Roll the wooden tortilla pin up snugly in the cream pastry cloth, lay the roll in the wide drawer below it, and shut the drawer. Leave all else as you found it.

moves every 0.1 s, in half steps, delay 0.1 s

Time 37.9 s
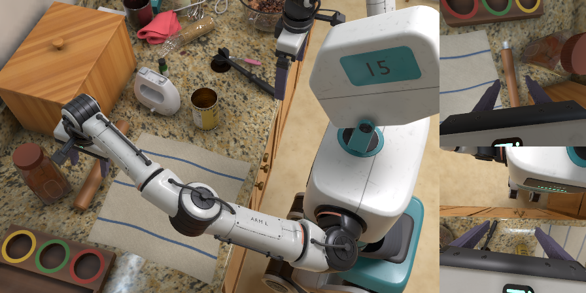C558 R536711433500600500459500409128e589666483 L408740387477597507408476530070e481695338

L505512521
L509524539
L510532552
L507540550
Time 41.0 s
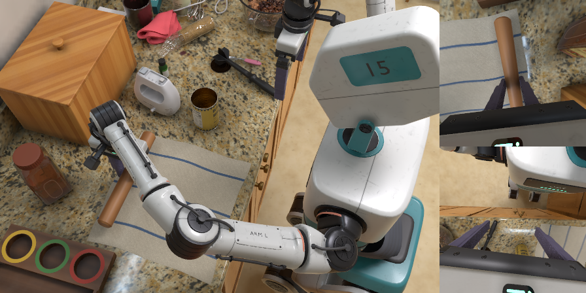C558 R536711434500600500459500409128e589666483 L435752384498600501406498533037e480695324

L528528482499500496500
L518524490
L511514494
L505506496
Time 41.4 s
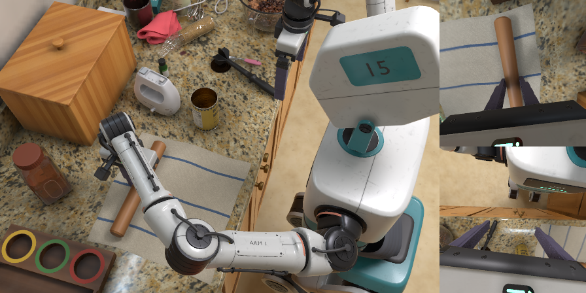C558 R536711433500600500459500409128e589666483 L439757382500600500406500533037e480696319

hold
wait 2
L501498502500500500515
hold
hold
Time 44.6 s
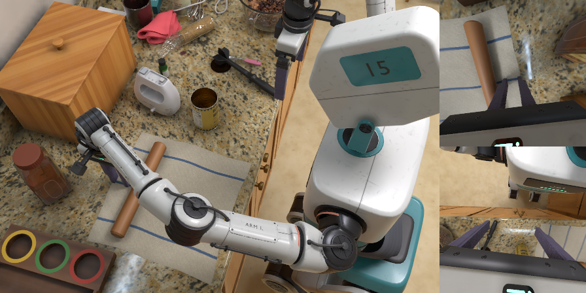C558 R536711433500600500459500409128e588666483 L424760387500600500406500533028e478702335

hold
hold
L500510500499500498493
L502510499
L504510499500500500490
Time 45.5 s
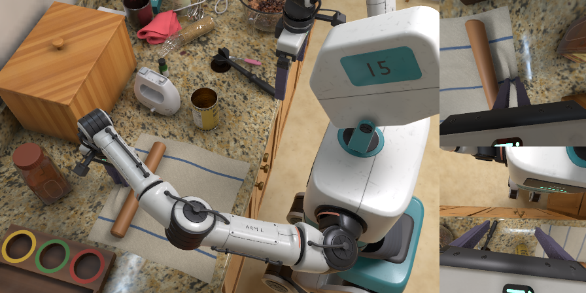C558 R536711433500600500459500409128e589666483 L425760386500600500406500533011e478701333

L505508496
L505508496
L506508498499500498495
L506508498
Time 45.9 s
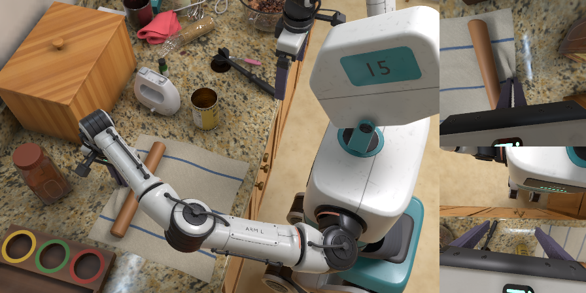C558 R536711433500600500459500409128e589666483 L426760386500600500406500533002e478701332

hold
L504508499
hold
hold
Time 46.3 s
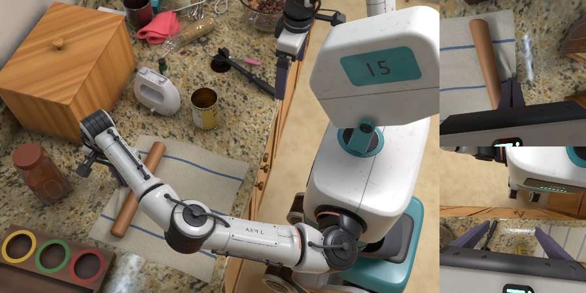C558 R536711433500600500459500409128e588666483 L427760386500600500406500533002e478701331

hold
L502502499498500501500
L506492498499500503500
L509474497502502506500
L515458495503502508500
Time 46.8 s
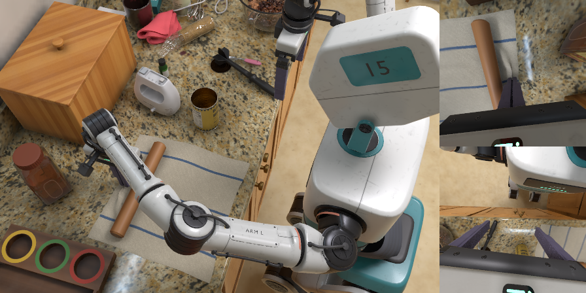C558 R536711434500600500459500409128e588666483 L428757385497600500406497533002e478699329

L526456491503500509500
L536460487503500509500
L545468482503500508500e520472442
L551476482503500508500
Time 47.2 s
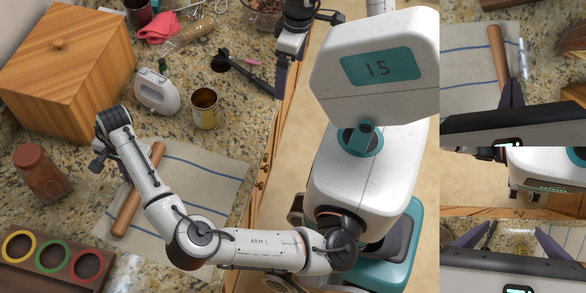C558 R536711433500600500459500409128e588666483 L435748383490599503406489534002e482693318

L555486481502500506500
L557496480503500503500
L559502480503500503500
L559504480501500504500
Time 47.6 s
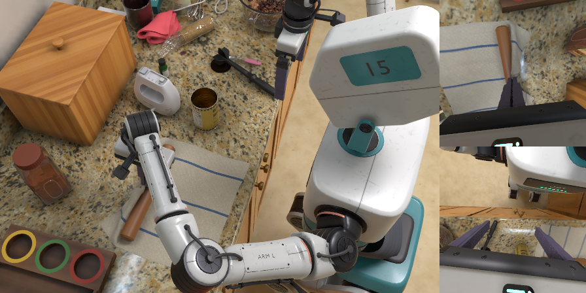C558 R536711433500600500459500409128e589666483 L448747378485599505407484533002e485692306

L557506480e515496465
L553512482e515496469
L549520483
L542526485
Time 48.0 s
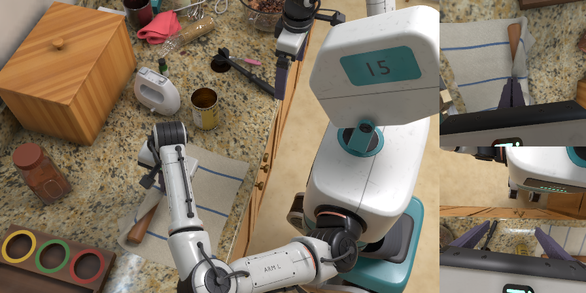C558 R536711434500600500459500409128e589666483 L460749374483598505407483533002e488692298

L534530488
L528534490
L516536492
L506532498
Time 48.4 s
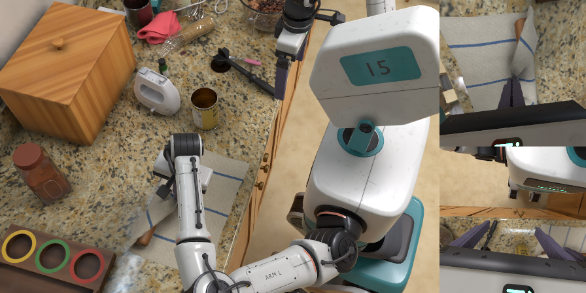C558 R536711433500600500459500409128e589666483 L466757372484599505407483533002e488695294

L492524503
L477514506
L458508513
L445510519e488498527
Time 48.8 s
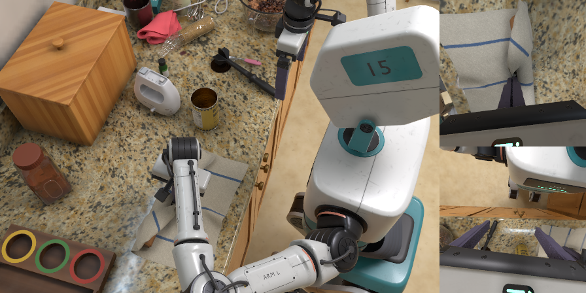C558 R536711433500600500459500409128e589666483 L461759373485599505407484533002e487696296

L440510521e487498530
L439510519e485504531
L443510518e487504528
L451510517
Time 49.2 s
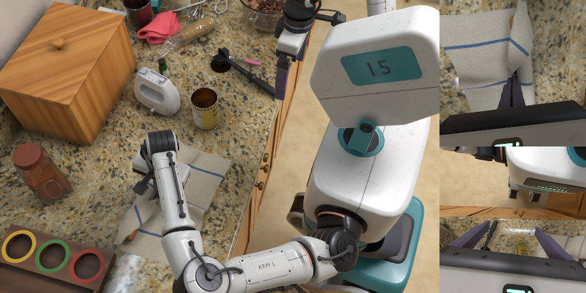C558 R536711433500600500459500409128e589666483 L449759378485599505407484533002e484696303

L462510511
L475510507501500502510
L486510503
hold
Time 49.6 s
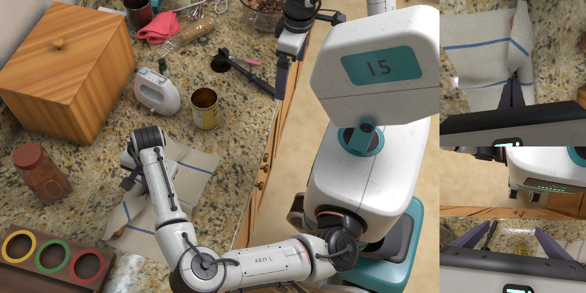C558 R536711433500600500459500409128e589666483 L444759380484599506407483533002e483696306

hold
hold
hold
L501508497
L509486495
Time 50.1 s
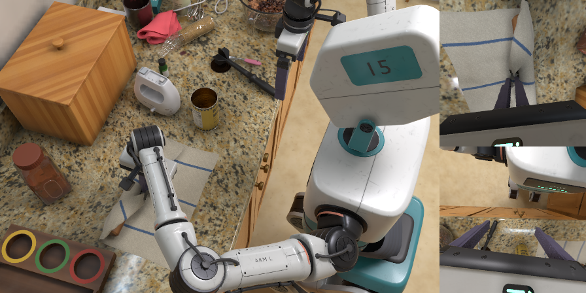C558 R536711434500600500459500409128e589666483 L444759380484598506407483533011e483696306

L516458492498500501520
L513430495501500502500
L503424501501500504500e515468505
L467450514501500504500e505478526
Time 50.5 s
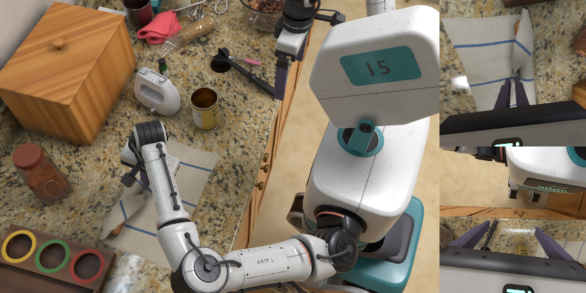C558 R536711433500600500459500409128e589666483 L446748379483598506407482533014e485692306

L433480526501500504500e491494548
L409504532501500504500e481508562
L407512530e480514564
L440510521501500504500
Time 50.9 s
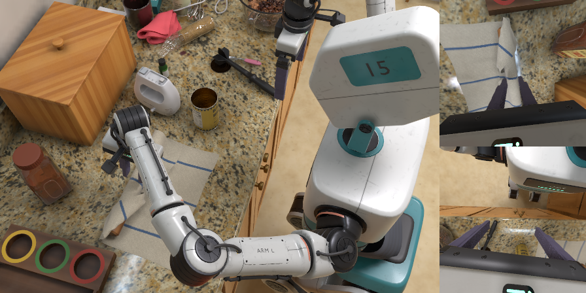C558 R536711433500600500459500409128e589666483 L431744384481598507408480533031e482692318

hold
hold
hold
L494514500
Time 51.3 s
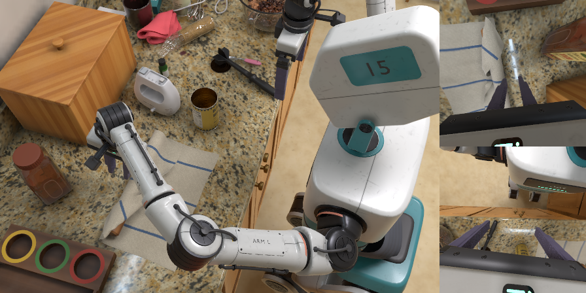C558 R536711433500600500459500409128e589666483 L426745386480598507408478533031e482693320

L497526499
L526524491
L559514480
L574510474
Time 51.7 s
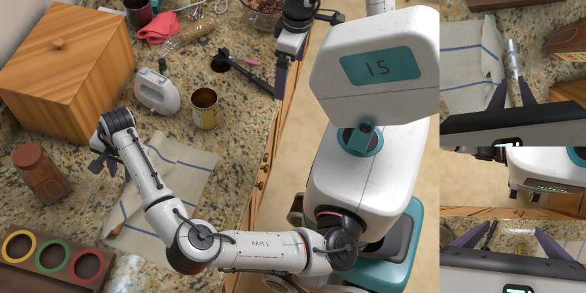C558 R536711434500600500459500409128e588666483 L430749385479597508408477532031e482694314

L574518474e516496448
L573520472e517496452
L575524472e515502452
L573520472499500498500e515504457
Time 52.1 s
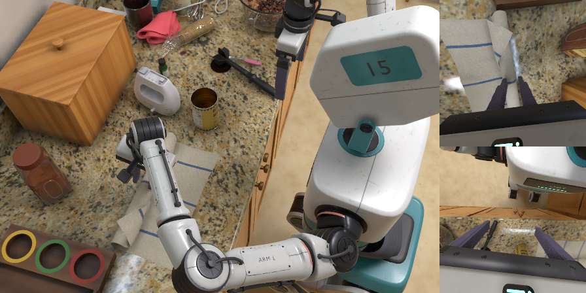C558 R536711434500600500459500409128e589666483 L446751379478597507408477533031e486693302

L572508475e516502461
L567502474e515498471
L548492481
L517474494
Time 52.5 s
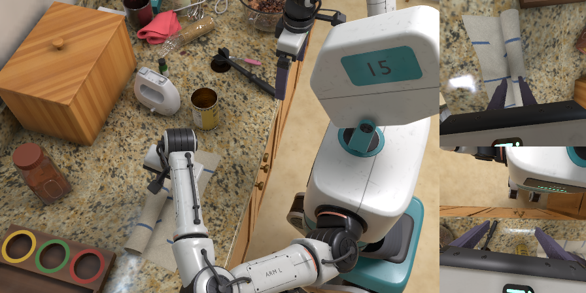C558 R536711433500600500459500409128e589666483 L460751374478597508408476533031e489693295

L486464507
L452474519
L426488526
L417498529e481498549
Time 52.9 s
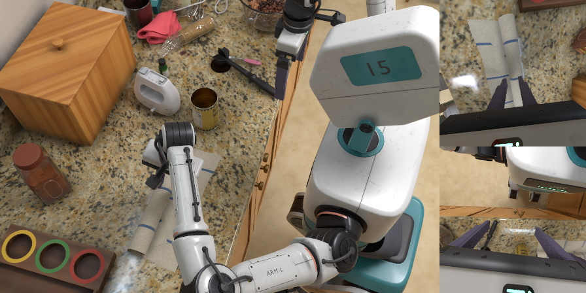C558 R536711433500600500459500409128e589666483 L454745376479598507408478533031e487691301

L421504528e483498548
L451504517
hold
L497500499
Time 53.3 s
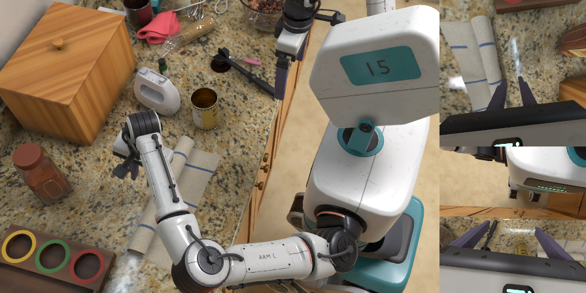C558 R536711434500600500459500409128e589666483 L441745381480598507408479533031e485691308

hold
L502504499
L511514496
L523524492
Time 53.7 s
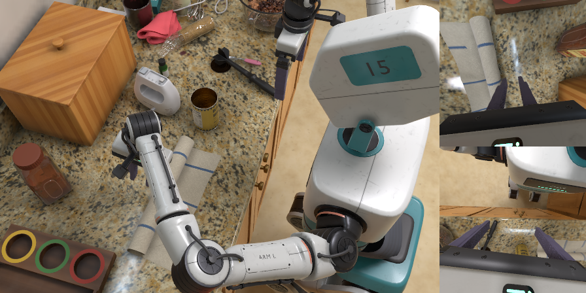C558 R536711434500600500459500409128e589666483 L441746381479598507408478533031e485692307

L543522485
L564514478
L574510474
L576520474e518500462
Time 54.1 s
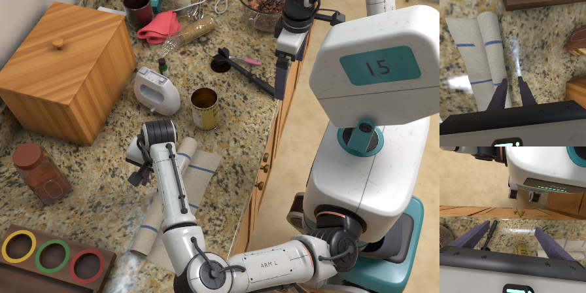C558 R536711433500600500459500409128e588666483 L452748377478597508408476532030e487693299

L574524474
L573526472
L571522473
L570510476
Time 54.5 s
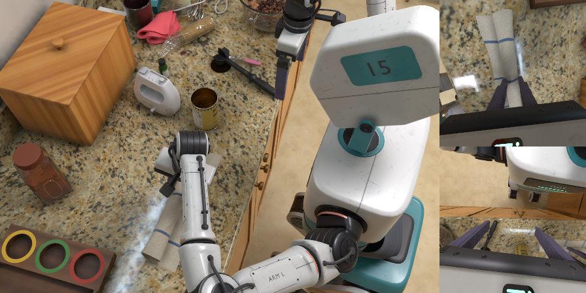C558 R536711434500600500459500409128e588666483 L468751371478597508408476532033e491693291

L568502476e518494479
L549490483499500496489
L518472496499500496500
L486464507
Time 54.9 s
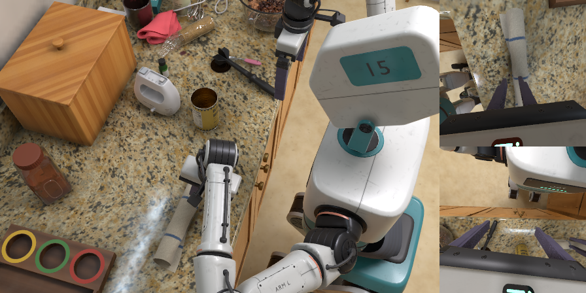C558 R536711433500600500459500409128e588666483 L480749367478597508408477532031e494692287

L453474517
L430488524
L421498528e482496534
L426504526e483498531
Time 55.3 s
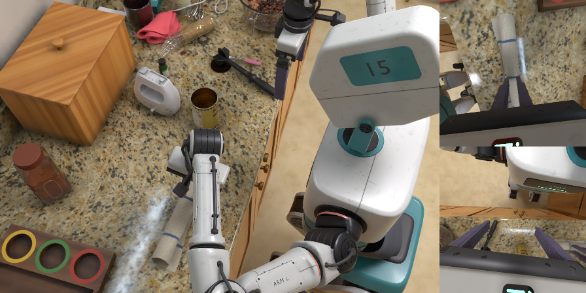C558 R536711433500600500459500409128e589666483 L469745371480598507408479533021e491691294

L455504516e490500518
L482502504
hold
hold
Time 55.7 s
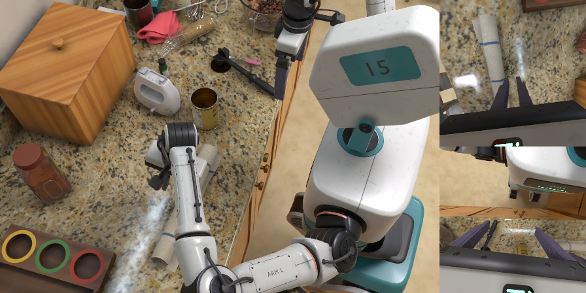C558 R536711433500600500459500409128e589666483 L461745374480598507408479533021e490691296

hold
hold
L503500501
hold
